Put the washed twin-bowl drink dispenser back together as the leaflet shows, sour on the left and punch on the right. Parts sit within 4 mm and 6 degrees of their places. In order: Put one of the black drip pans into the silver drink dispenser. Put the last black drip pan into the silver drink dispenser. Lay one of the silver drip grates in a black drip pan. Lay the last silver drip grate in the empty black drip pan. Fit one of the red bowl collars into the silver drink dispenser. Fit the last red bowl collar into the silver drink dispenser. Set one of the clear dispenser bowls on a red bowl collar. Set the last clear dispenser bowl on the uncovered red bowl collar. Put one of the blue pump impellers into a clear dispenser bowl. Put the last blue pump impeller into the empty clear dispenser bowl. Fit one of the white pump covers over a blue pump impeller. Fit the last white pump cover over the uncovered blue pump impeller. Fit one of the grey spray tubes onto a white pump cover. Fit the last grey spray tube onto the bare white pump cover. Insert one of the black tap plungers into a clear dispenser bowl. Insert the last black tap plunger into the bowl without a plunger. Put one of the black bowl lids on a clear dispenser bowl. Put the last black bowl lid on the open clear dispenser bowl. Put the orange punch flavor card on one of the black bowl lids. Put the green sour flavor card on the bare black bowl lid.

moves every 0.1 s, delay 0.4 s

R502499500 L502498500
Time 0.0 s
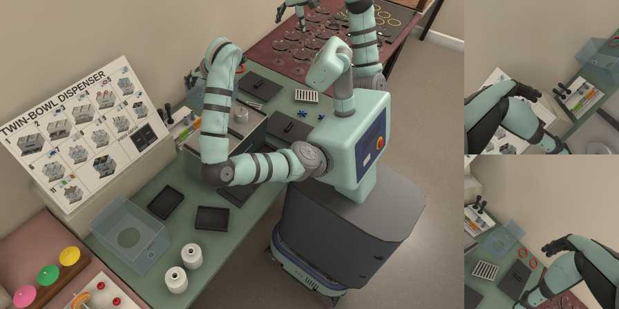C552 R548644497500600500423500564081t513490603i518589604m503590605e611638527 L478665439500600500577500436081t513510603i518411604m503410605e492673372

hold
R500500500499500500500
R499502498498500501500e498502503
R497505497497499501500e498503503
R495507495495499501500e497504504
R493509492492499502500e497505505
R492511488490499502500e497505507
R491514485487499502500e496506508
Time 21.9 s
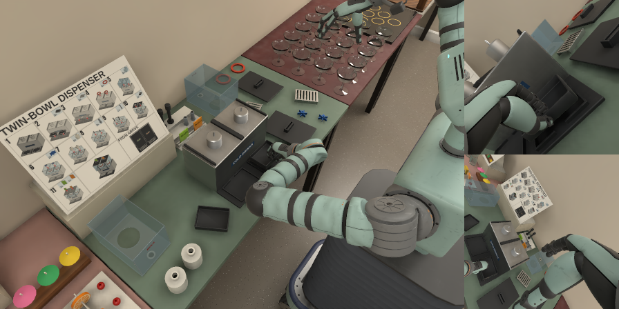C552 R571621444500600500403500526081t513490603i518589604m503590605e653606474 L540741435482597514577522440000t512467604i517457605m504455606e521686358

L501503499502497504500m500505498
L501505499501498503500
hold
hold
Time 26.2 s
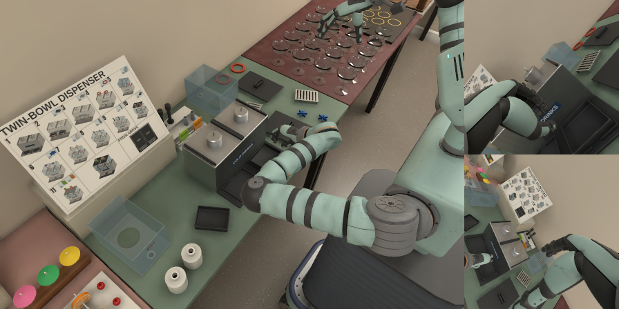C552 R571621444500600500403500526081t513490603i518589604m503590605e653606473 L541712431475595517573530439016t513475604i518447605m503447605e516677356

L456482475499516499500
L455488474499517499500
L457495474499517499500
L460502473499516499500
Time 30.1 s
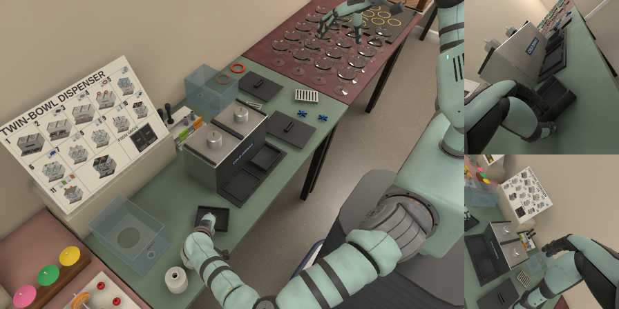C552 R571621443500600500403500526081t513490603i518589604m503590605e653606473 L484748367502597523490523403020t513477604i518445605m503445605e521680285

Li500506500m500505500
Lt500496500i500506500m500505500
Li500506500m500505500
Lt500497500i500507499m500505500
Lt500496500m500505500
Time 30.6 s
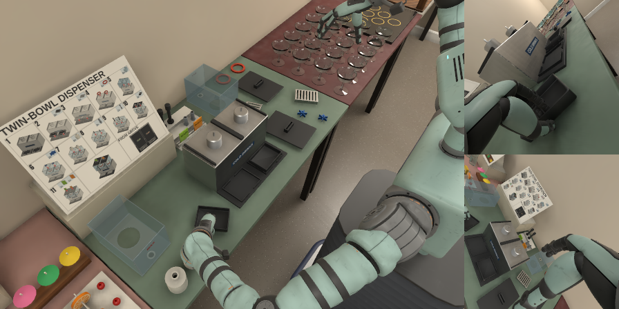C552 R571621443500600500403500526081t513490603i518589604m503590605e653606473 L483748367502597523490523403012t513473604i518449606m503449605e521680285

Lt500496500m500505500
Lt500498499m500500499
Lt501494497i499505498m500500498
Lt501490496i499507497m500502498
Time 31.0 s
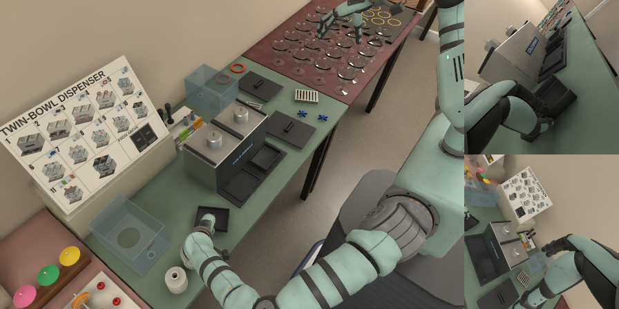C552 R571621443500600500403500526081t513490603i518589604m503590605e653606473 L483748367502597523490523403002t513470604i518456606m503454605e521680285

hold
Lt501492497
hold
hold
hold
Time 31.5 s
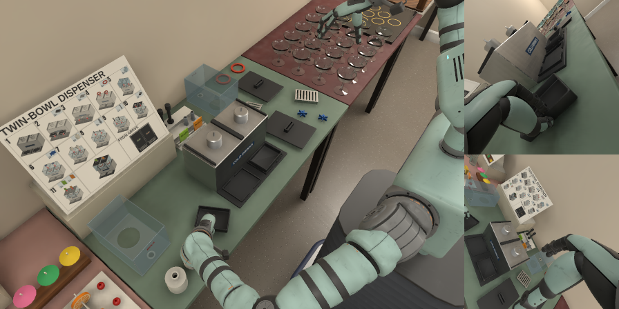C552 R571621443500600500403500526081t513490603i518589604m503590605e653606473 L483748367502597523490523403000t513469604i518457605m503456604e521680285

L502493500
L502485499
L503476499500498500500
L505467498500496500500
L507466499500495500500
L508471502500495500500
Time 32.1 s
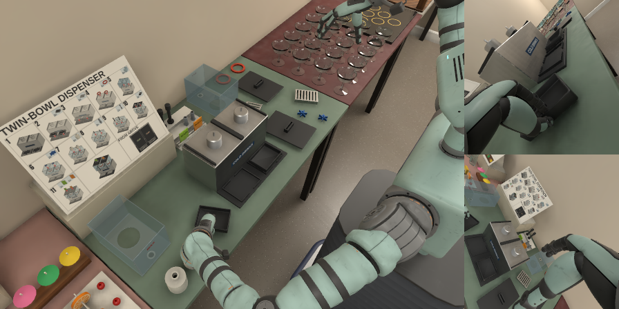C552 R571621443500600500403500526081t513490603i518589604m503590605e653606473 L483747367502597523490523403000t513469603i518458605m503456605e521680285

L509472507500494500500
L510468514500493499500
L510461520500491499500e495469506
L509454523500489500500
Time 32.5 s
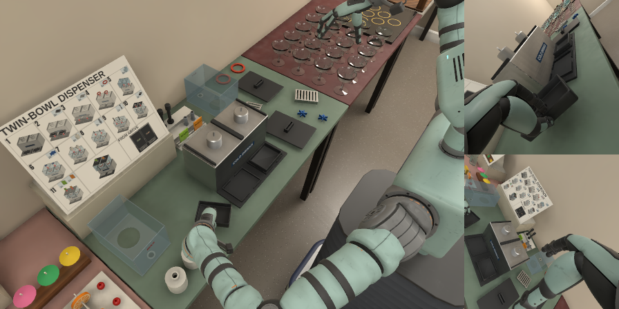C552 R571621443500600500403500526081t513490603i518589604m503590605e653606473 L485735367501597523495523403000t513468603i518457605m503456605e521670281

L507451524501487500500
L506450525501486500500
L507450524500486500500
L508451524500486500500
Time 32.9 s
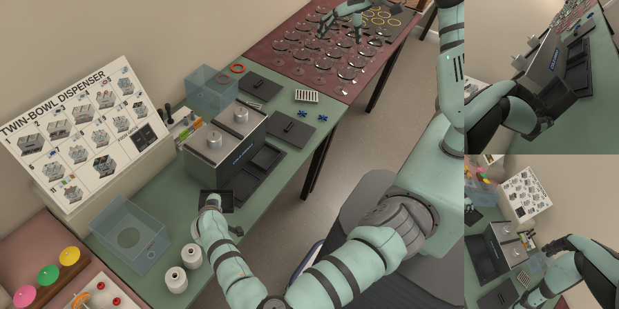C552 R571621443500600500403500526081t513490603i518589604m503590605e653606473 L488722372499598522506522403000t513468603i518457605m503456605e521658280

L510459522501487499500
L513469519501489499500
L517481515500491500500
L520493511500493500500
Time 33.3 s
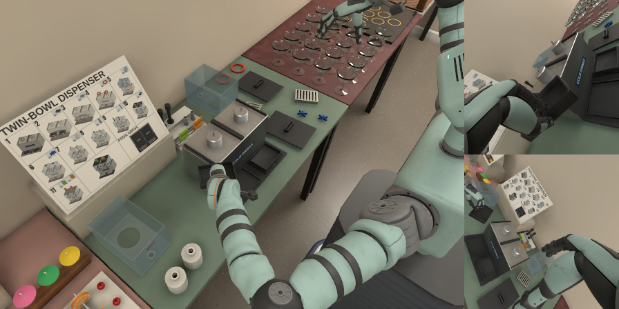C552 R571621443500600500403500526081t513490603i518589604m503590605e653606473 L491700383494597521526522406000t513468603i518457605m503456605e520646283

L524506508500492500500
L528518506500490500500
L531529506500488500500
L532538506500487499500
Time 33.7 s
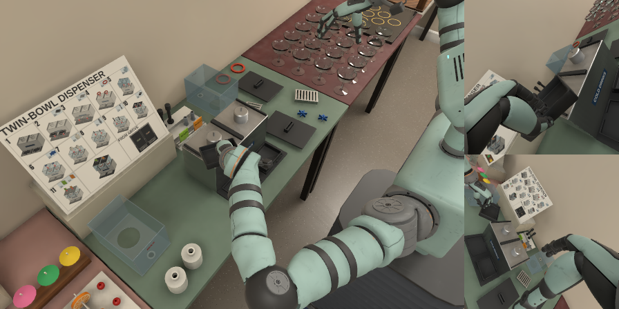C552 R571621443500600500403500526081t513490603i518589604m503590605e653606473 L496687392490598520541522412000t513468603i518457605m503456605e517644289

L529543508501487499500
L524545511501487500500
L518548513500487500500
L511549514500488500500e501546533
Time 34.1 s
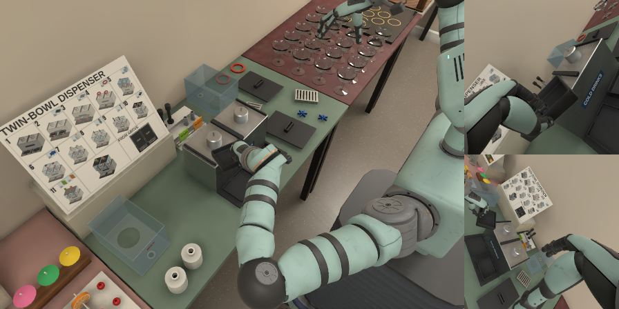C552 R571621443500600500403500526081t513490603i518589604m503590605e653606473 L507695395487598518554522419000t513468603i518457605m503456605e513650295

L505549513500490500500e505540527
L501547511500493500500e508535520
L498540508500495500500e508528513
L497528505e506517508
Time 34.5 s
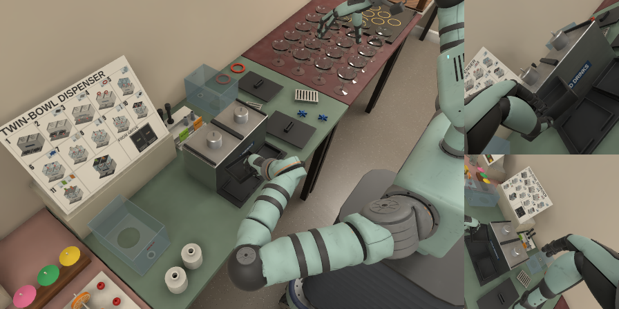C552 R571621443500600500403500526081t513490603i518589604m503590605e653606473 L517716400485598516569522431000t513468603i518457605m503456605e509669309

L498516502
hold
hold
L501499500
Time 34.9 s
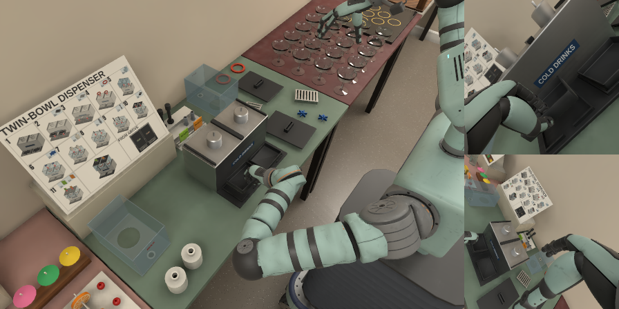C552 R571621444500600500403500526081t513490603i518589604m503590605e653606473 L518736405483598514577522440000t513468603i518457605m503456605e512685318

L501499500
L500498499500500502500
L500498499502499504500
L501500499504497505500
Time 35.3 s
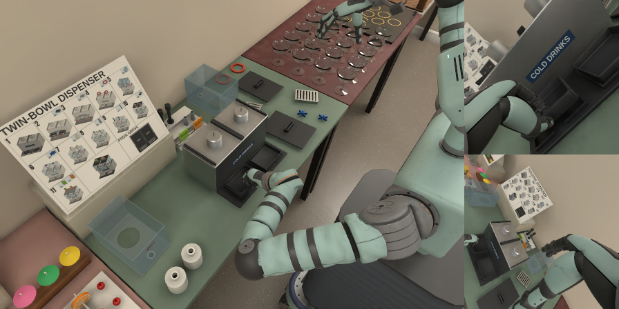C552 R571621443500600500403500526081t513490603i518589604m503590605e653606473 L518741406483598514577522440000t513468603i518457605m503456605e513687318

L501501499504496506500
L501503499504497506500
L501506499503498505500
L500505499502499503500
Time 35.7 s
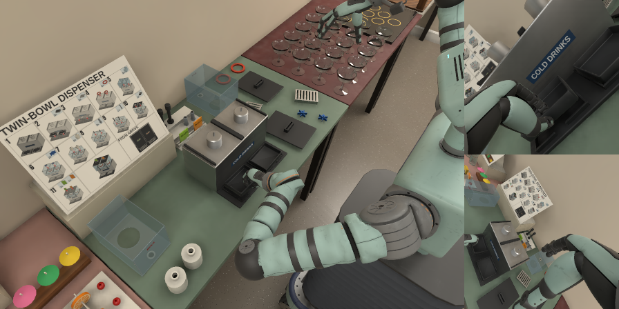C552 R571621444500600500403500526081t513490603i518589604m503590605e653606474 L517741406480597515577525441000t513468603i518457605m503456605e514688318

hold
L501499500
hold
hold
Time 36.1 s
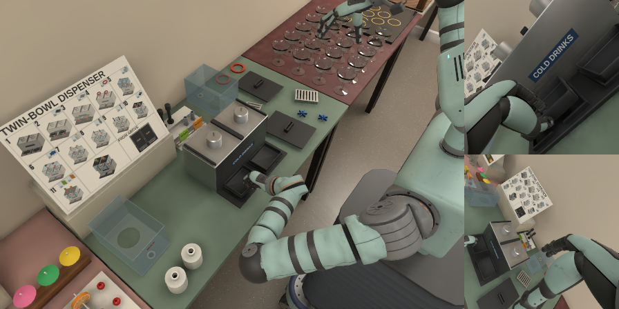C552 R571621443500600500403500526081t513490603i518589604m503590605e653606473 L517743406471594519577534446000t513468603i518457605m503456605e516693318

hold
hold
L500499499
hold
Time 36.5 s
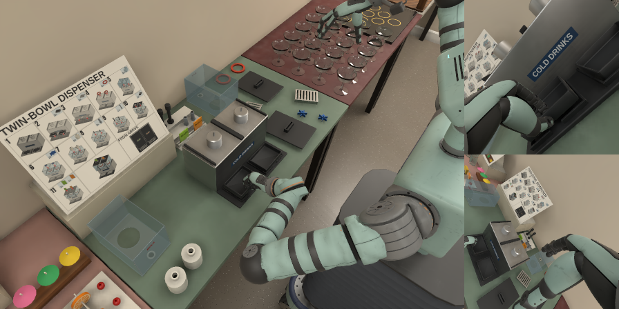C552 R571621443500600500403500526081t513490603i518589604m503590605e653606473 L517744406471594520577535446000t513468603i518457605m503456605e516694318

hold
hold
L501498499500500501500
L502498499
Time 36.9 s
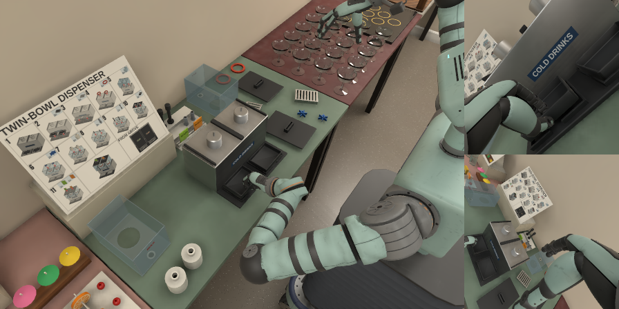C552 R571621443500600500403500526081t513490603i518589604m503590605e653606473 L517744406471594520577535446000t513468603i518457605m503456605e516694318

L502500499501499501500
L501502499
L501503499
L501504499
L501503500
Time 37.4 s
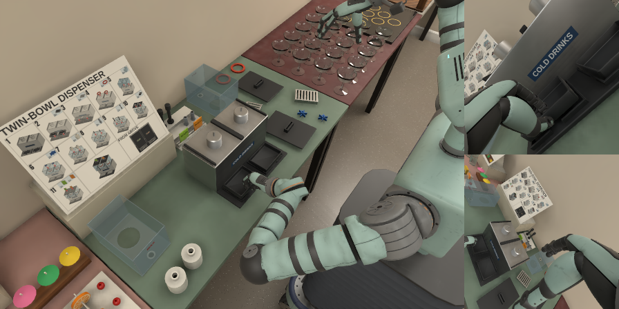C552 R571621443500600500403500526081t513490603i518589604m503590605e653606473 L517744405470593520576536446000t513468603i518457605m503456605e517694318

hold
hold
Lt500493498i499507497m501503498
hold
